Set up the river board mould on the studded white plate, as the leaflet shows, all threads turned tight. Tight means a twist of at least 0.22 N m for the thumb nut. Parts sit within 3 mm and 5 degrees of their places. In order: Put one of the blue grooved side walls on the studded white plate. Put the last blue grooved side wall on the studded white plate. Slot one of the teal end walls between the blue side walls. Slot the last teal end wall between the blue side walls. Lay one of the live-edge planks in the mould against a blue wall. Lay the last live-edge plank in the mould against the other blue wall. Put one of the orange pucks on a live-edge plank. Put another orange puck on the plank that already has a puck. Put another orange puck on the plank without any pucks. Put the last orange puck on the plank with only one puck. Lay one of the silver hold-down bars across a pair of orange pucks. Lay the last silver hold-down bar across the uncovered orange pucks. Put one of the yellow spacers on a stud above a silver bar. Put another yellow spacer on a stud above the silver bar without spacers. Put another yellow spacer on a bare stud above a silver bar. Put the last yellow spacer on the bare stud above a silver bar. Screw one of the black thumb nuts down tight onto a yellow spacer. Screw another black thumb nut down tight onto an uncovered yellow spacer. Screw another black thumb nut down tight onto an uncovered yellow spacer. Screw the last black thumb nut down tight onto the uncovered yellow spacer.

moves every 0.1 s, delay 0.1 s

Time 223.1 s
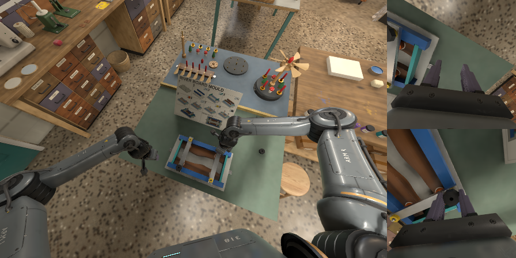C567 R543702303500600500558500581034e605594295 L442694288500600500400500506046e386601248 E488567

R500500501500554500500
R500500501500554500500
R500500502500555500500e503507496
R500500502500554500500
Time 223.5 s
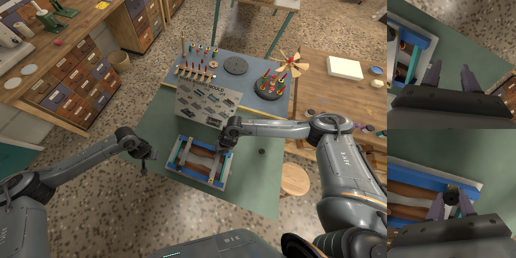C567 R543702303500600500600500501034e607598292 L442694288500600500400500506046e386601248 E488567

R501500502500554500500
R501500502500554500500
R501500501500555500500
R501500501500555500500e502507495
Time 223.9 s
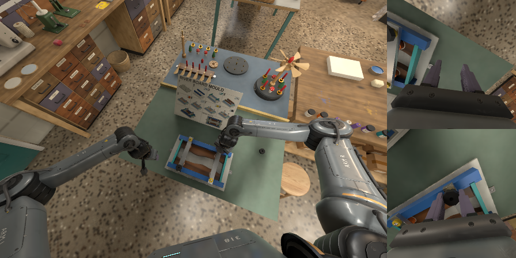C567 R543702303500600500569500427034e608601290 L441694288500600500400500506046e386601248 E488567

R501500501500554500500
R501500501500553500500
R501500501500544500500
R501500501500535500500
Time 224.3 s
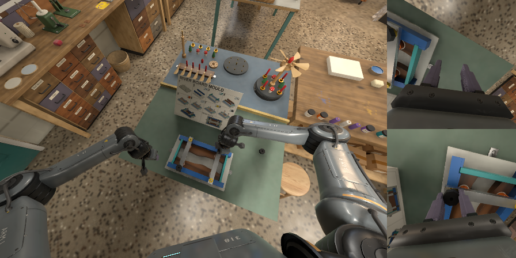C567 R543702303500600500495500400034e609605288 L441694288500600500400500506046e386601248 E488567

R501500501500531500500
R501500501500528500500e501501499
R501500501500518500500
hold
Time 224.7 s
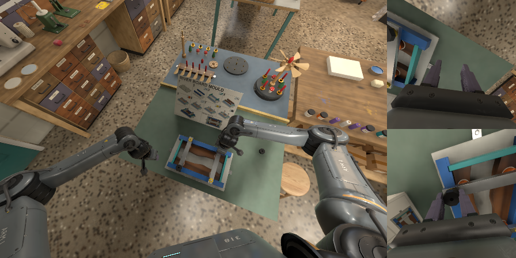C567 R543702303500600500455500410036e609607286 L442694288500600500400500506046e386601248 E488567

hold
R499499502500502500510
hold
hold
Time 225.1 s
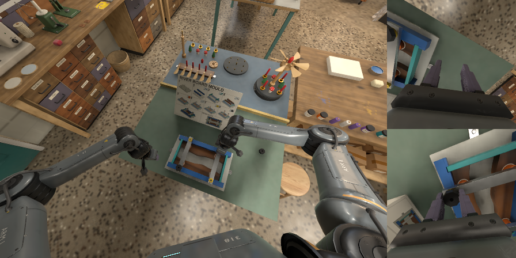C567 R543702303500600499453499412035e609607287 L442694288500600500400500506046e386601248 E488567

hold
hold
R500501499
R500500499
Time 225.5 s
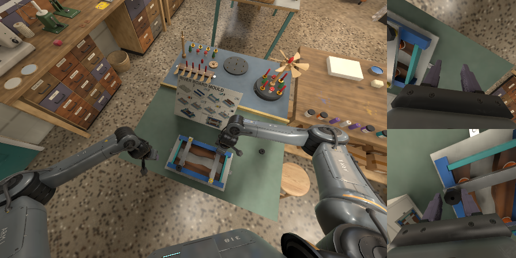C567 R543702303500600500452500412046e609607287 L442694288500600500400500506046e386601248 E488567

R501493500
R502486501500499500504
R507483504500498500500e507486503 L500500500
R513484508500496500500e510480503
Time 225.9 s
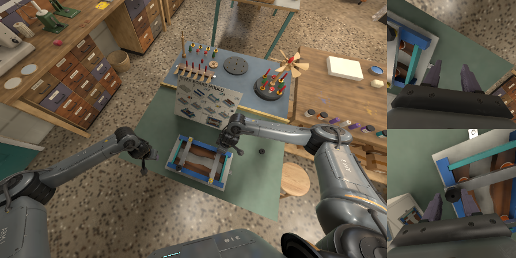C567 R543699303500600500452500412046e610605287 L442694288500600500400500506046e386601248 E488567

R516491510500491500500e511484500
R517498510500485500500e511490497
R521502512500483500500
R526503515500482500500
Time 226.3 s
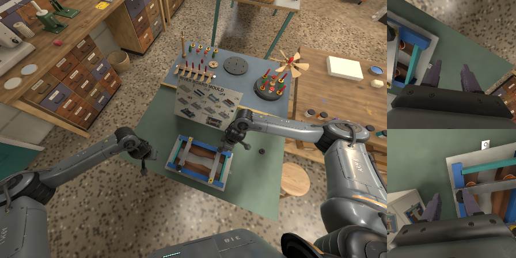C567 R551695308500600500468500405050e615599287 L441694288500600500400500506046e386601248 E488567

R529503517500482500500
R528503517500482500500
R528504516500482500500
R528504516500482500500
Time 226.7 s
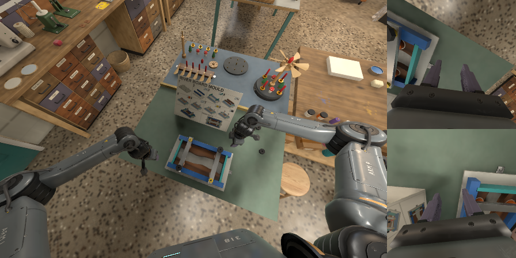C567 R563697315500600500495500400050e620595284 L441694288500600500400500506046e386601248 E488567

R529503517501482500500
R528503517501482500500
R528503516500482500500
R527503517500482500500
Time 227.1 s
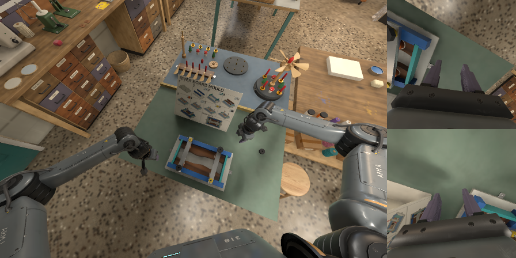C567 R575698322500600500520500402050e624593281 L441694288500600500400500506046e386601248 E488567

R529503517500482500500
R529503517500482500500
R528503517501482500500
R527504516501481500500
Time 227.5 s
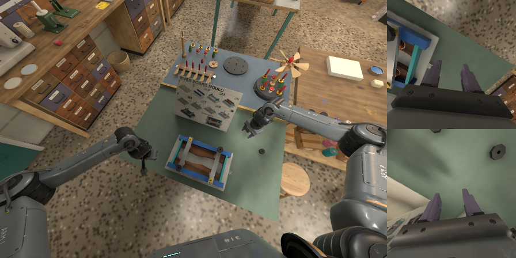C567 R589700330499600500549500413050e626591280 L441694288500600500400500506046e386601248 E488567

R528504516500481499500
R528503517500482499500
R528503517500482500500
R528503516500482500500
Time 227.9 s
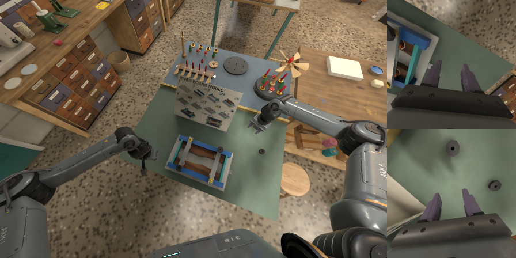C567 R600701337500600500569500428050e625591281 L441694288500600500400500506046e386601248 E488567

R528503517501482500500
R527503517501482500500
R523503514500482500500
R518504511500484500500
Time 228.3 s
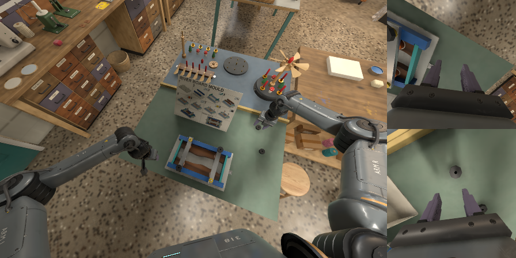C567 R613703345500600500588500452050e622591284 L441694288500600500400500506046e386601248 E488567

R516510509500489499500
R515516508500494499500
R509518505500497500500
R503516503
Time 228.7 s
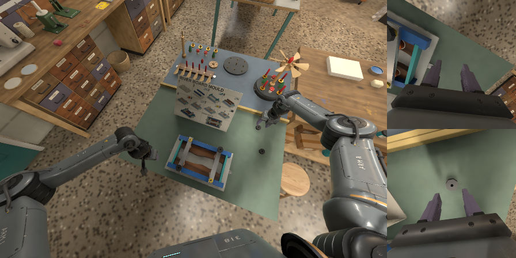C567 R620708349500600500594500466050e616594288 L441694288500600500400500506046e386601248 E488567

R501510500
hold
hold
hold
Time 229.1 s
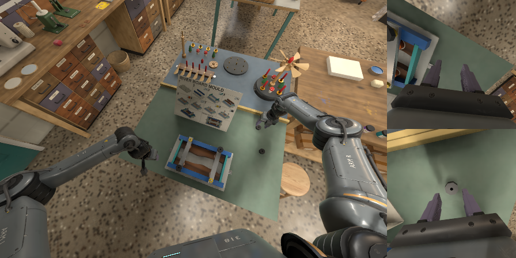C567 R620711349500600500594500466050e612598289 L441694288500600500400500506046e386601248 E488567

R500505501
R501511501
R500519500
R501523500500501500500
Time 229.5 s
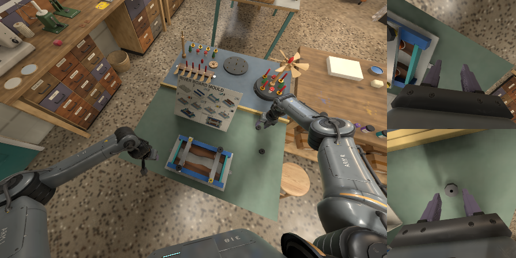C567 R621715349500600500594500466050e610600290 L441694288500600500400500506046e386601248 E488567

R500520500
R500514501
R500507501
hold
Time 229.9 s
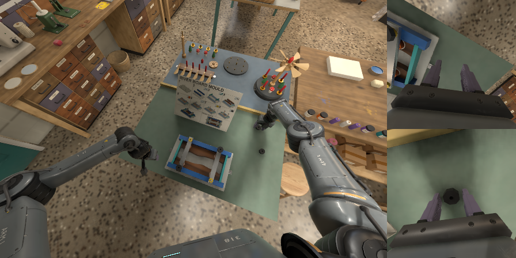C567 R621722350499600500594500466050e598609291 L441694288500600500400500506046e386601248 E488567

hold
R501500500501500500460
R500500500500500500460e506496500
R501500500500500499460e501498500
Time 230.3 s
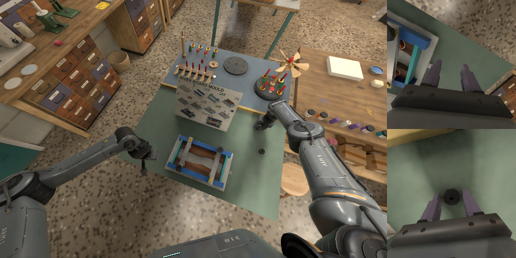C567 R621722349500600500594500465050e598610291 L441694288500600500400500506046e386601248 E488567

R500500501500500500460e499500500
R500500500500500500465e500501500
Re500501500
hold
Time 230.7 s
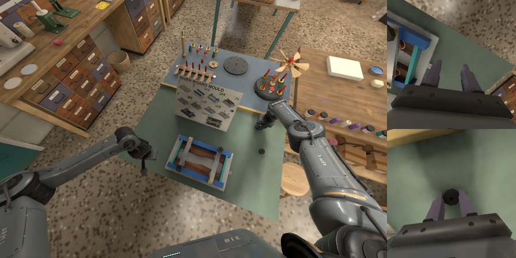C567 R621722350500600500594500466034e599609291 L442694288500600500400500506046e386601248 E488567

hold
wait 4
R500494499
R498486499
R494478497500499500500
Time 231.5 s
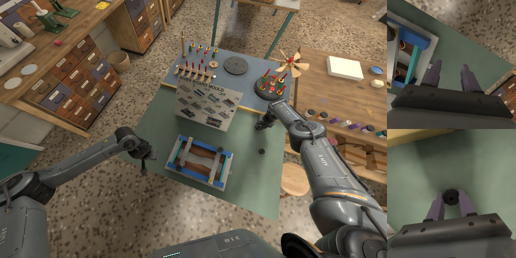C567 R621722349500600500594500466034e601608291 L441694288500600500400500506046e386601248 E488567

R485476494500497501500
R479482491500492501500
R475489489499486500500
R468493487499483500500
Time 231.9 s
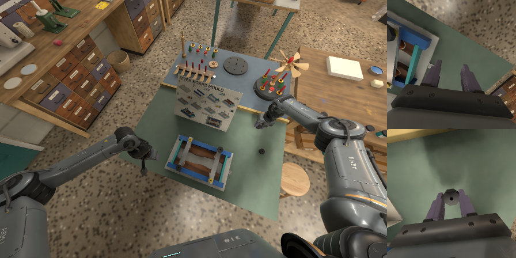C567 R616713348500600501595500469034e615598287 L442694288501600500400501506046e386601248 E488567

R462493484500482500500
R460493482500482500500
R460493482500482501500e503490502
R460493484500482501500
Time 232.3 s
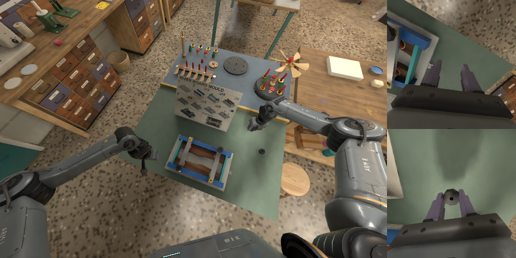C567 R602709341501600500600499495034e619593286 L441694288500600500400500506046e386601248 E488567

R460492484499482500500
R459493484499482500500
R459493486500482500500
R459493486500482500500
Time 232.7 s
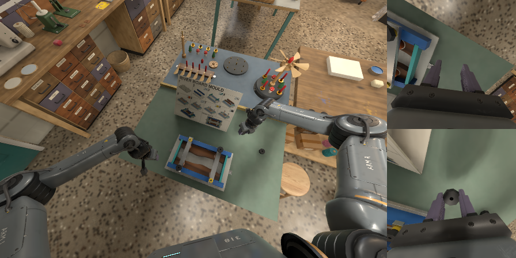C567 R581706333500600500597500526034e618590288 L441694288500600500400500506046e386601248 E488567

R459493487500482500500
R459493489500482500500
R459492490499482500500
R458492491499482500500
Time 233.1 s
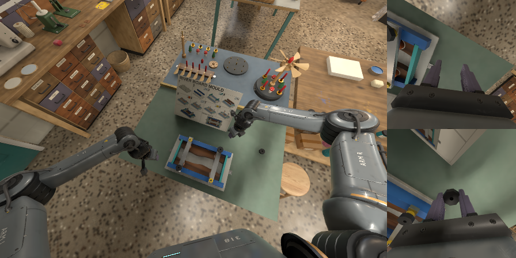C567 R563703327500600501585499552034e612590292 L441694288500600500400500506046e386601248 E488567

R458493492500482500500
R457493493500482501500e473496514
R457492494500482501500
R458492496500482500500
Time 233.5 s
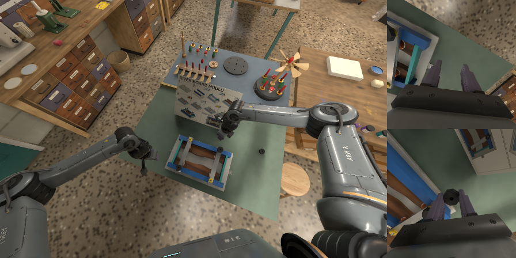C567 R544699324500600500568500574034e601590298 L441694288500600500400500506046e386601248 E488567

R457493496500482500500
R457493497500482500500
R457492497500482500500
R457492498500483500500
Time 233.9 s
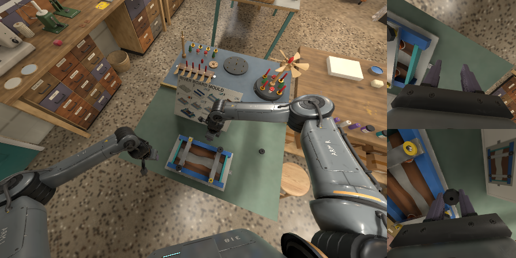C567 R528696322500600500548500588034e586589303 L441694288500600500400500506046e386601248 E488567

R456493498500483500500
R457493498500482500500
R460494497500483500500
R469500498500487500500
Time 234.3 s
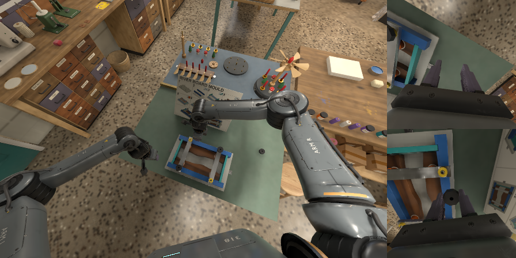C567 R508693321500600500522500598034e568588306 L441694288500600500400500506046e386601248 E488567

R479506499500491500500
R489512499
R497514500500496500500
R501509500501481500500
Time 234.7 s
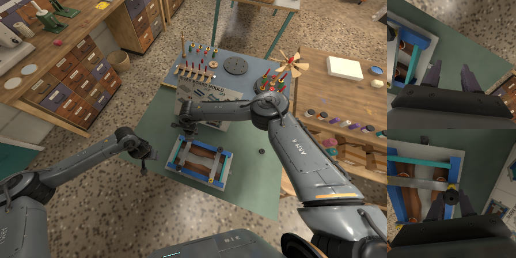C567 R496695320500600500504500600034e557589305 L441694288500600500400500506046e386601248 E488567

R500503500501465501500
R500500500500458500500
R500500500499458500500
R500499500500457500500
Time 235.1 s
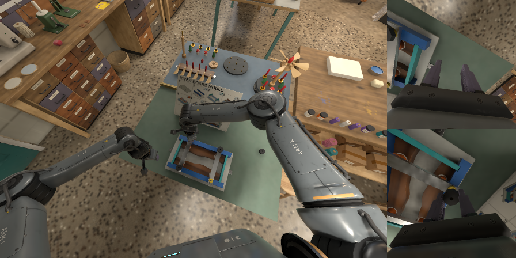C567 R496698320500600500460500592034e555587305 L441694288500600500400500506046e386601248 E488567

R500500500500460500500
R500500500500476500500
R500499500500492500500
R501500500
